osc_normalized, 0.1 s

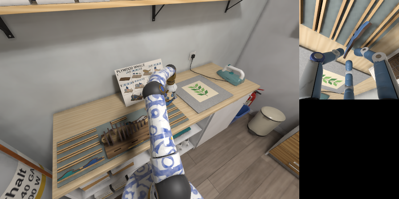R 554 -391 92, -1 -17 -99, 100 -1 0, 27, tips 0 -22 147, 19 11 146, -19 10 146. Base. Camera 13 109 730, 64 -36 -68, -50 -87 0

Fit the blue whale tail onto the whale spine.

[0.000, 0.000, 0.000, 0.000, 0.000, 0.000, 0.62, 0.000, 0.000, 0.000, 0.000, 0.000, 0.000, 0.000, 0.000, 0.000, 0.000, 0.000, 0.000]
